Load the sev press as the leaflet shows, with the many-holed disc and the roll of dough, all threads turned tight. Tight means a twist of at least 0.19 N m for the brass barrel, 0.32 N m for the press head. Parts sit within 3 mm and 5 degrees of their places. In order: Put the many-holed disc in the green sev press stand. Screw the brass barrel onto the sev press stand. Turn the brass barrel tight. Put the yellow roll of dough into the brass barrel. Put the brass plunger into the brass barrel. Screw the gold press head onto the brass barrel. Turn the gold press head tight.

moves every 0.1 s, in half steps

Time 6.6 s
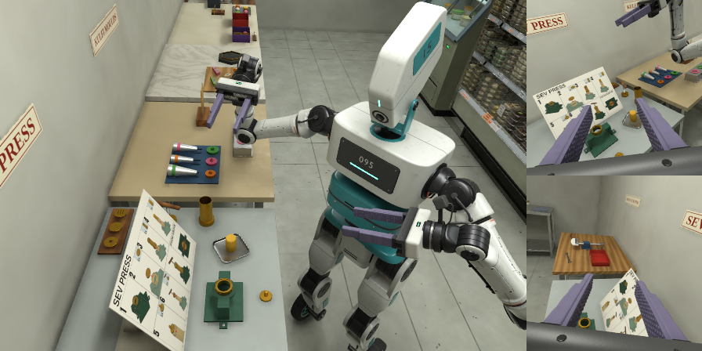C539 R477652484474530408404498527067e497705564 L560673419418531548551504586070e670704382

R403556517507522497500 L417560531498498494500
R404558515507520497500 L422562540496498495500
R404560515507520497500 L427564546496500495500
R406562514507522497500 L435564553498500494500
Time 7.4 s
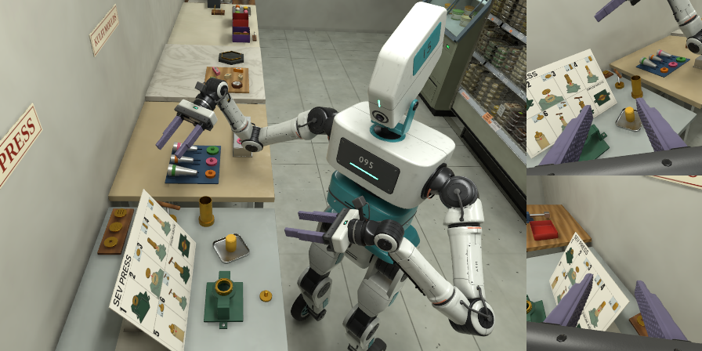C539 R435680490450543425416499555067e503714564 L531702442421539547552502585070e641717384

R414570511506522495500 L469568579498500494500
R415572509506522495500 L480566583497500493500
R419574508506520495500 L487566583497500493500
R422574509506520495500 L490566583497500493500
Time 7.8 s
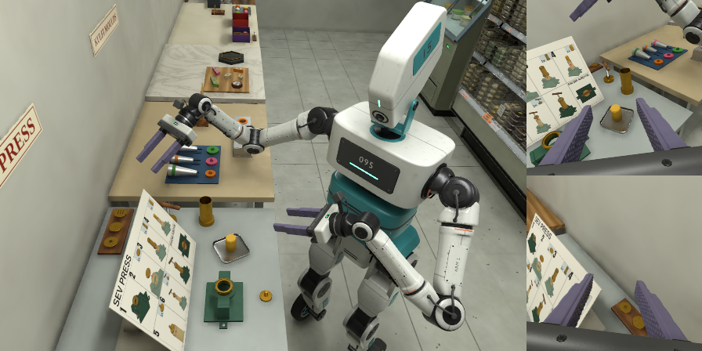C539 R416697492441549436426499567067e503715563 L526717461423544546552502585070e630727394

R424576507505522493500e494508474 L490568583497500493500
R428580507505522493500e495510468 L481570575495500491500
R431584504505520493500e495510468 L469568564495500491500
R434586504505520493500e494508467 L465560552497502493500
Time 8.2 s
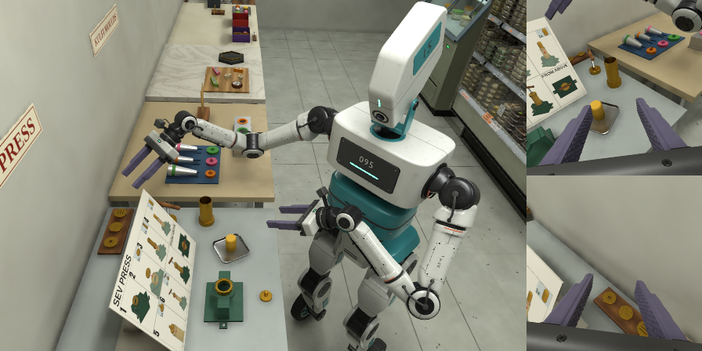C539 R400715494435555448437500578067e501716557 L521732477426550545552501585070e622735407

R438588506505520493500e493508462 L464552542498502494500
R444592504505522493500 L470540529
R450594505502522493500 L479532519499500498500
R458594503502520493500 L489518509
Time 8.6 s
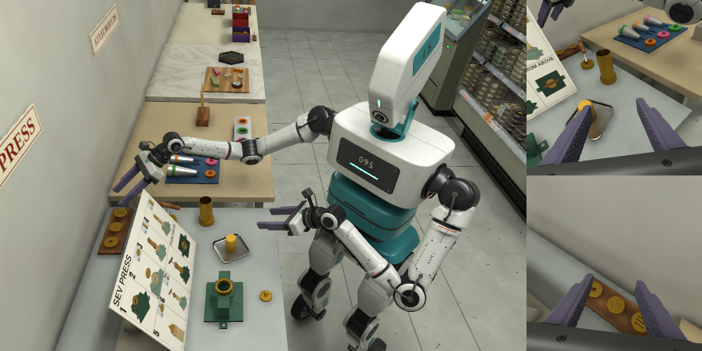C539 R387736495432561460450500586067e500718548 L514741485428553545553501585070e618737413

R467592504502520493500
R477584500503518495500
R486574498502514496500e496498480 L502500499
R493558501502512496500e495492494
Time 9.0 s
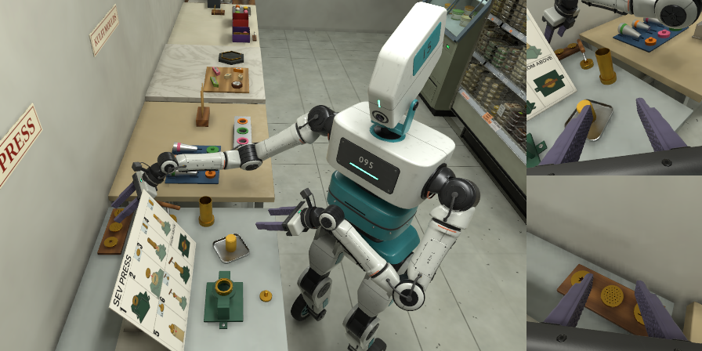C539 R382755495430565470461500592067e499718541 L514742485428553545553501585070e618737413

R495544504502510496500e494492499
R498524501
hold
hold
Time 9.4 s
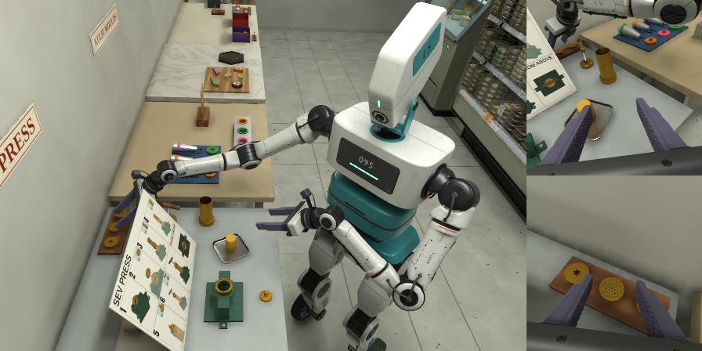C539 R381762496430567474465500594067e498717541 L514742485428553545553501585070e617737413

hold
R492512493500500500490
R485524491
R488526492
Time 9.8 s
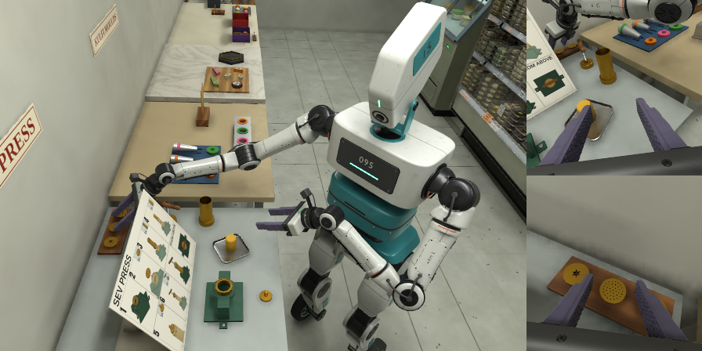C539 R379765495430567474465500594067e497716538 L514742485428553545553501585070e617737413

R491522495
R493518498
R496514498
hold
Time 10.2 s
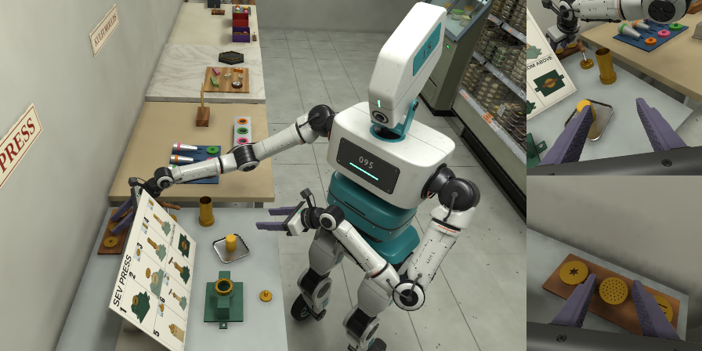C539 R378769494430567474465500594057e496715535 L514742485428553545553501585070e617737413

R499502498
hold
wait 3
R501500502500500500497
hold
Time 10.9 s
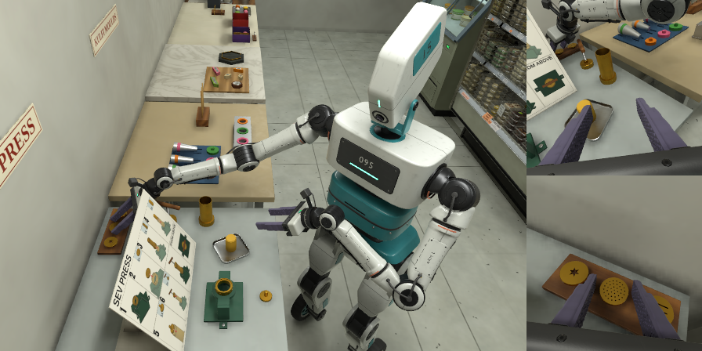C539 R378769494430567474465500594057e496715535 L514742485428553545553501585070e617737413

hold
hold
R500500500500500500497
hold
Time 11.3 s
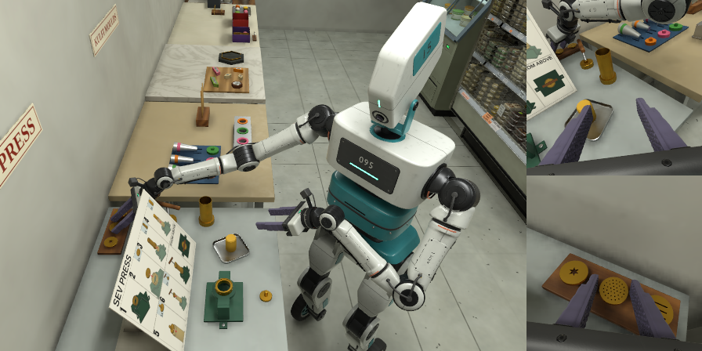C539 R378769494430567474465500594051e496715535 L514742485428553545553501585070e617737413

R500500500500500500497
hold
R500500500500500500497
hold
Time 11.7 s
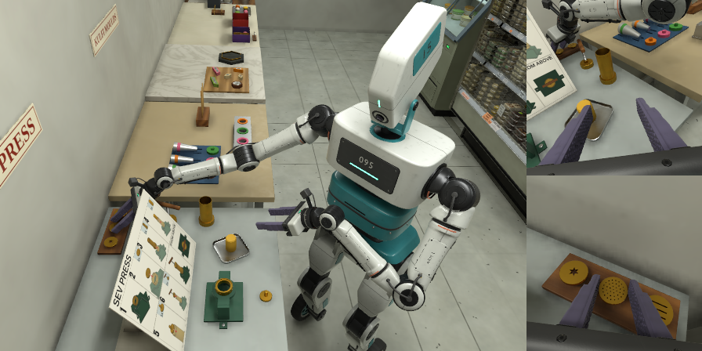C539 R378769494430567474465500594046e496715535 L514742485428553545553501585070e617737413

R500500500500500500497
hold
R503492500500500500497
R507480502
R519466505
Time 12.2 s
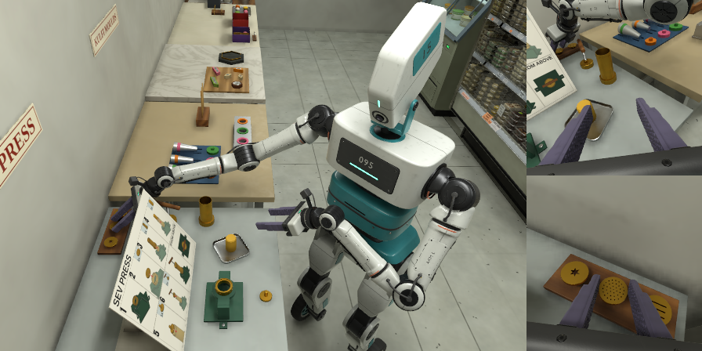C539 R379767495430567474465500594045e497715537 L514742485428553545553501585070e617737413

R538458508
R554450510
R568440512
R576432511
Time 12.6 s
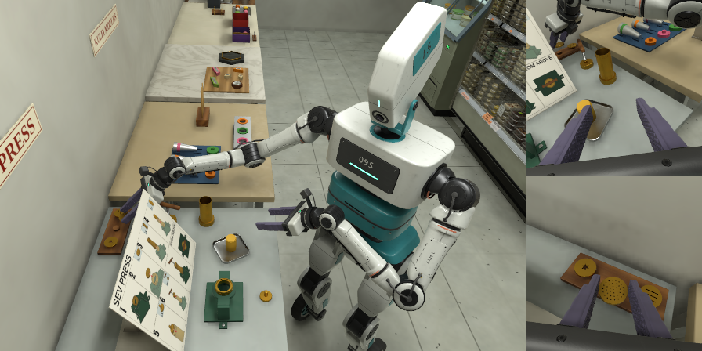C539 R388758496430567474465500594045e503721550 L514742485428553545553501585070e617737413

R579428508e531512555
R582430506
R582432503
R583432497
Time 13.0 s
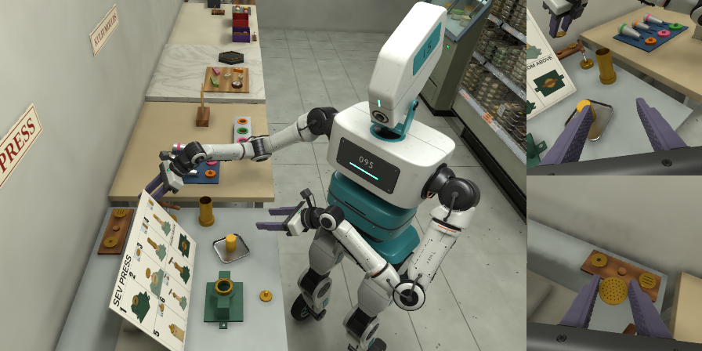C539 R408740498430566474465500594045e509722561 L514742485428553545553501585070e618737413

R583434492
R586436485499498498500
R588438478499492498500
R589444467500484500500
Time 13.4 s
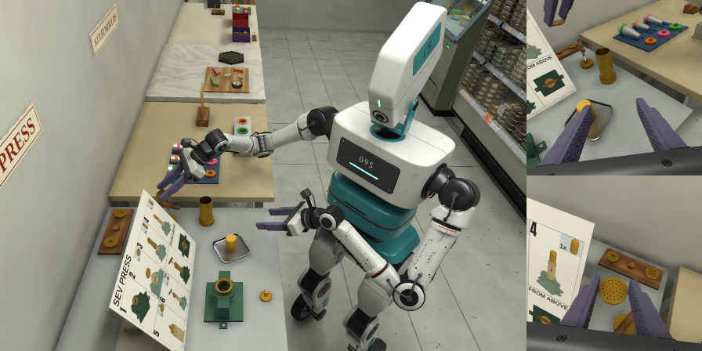C539 R428726495431566472462500593045e511722566 L514742485428553545553501585070e618737413

R587452455502476499500
R586460444500470497500e491496492
R586470431499468498500e489502480
R581484419500468500500
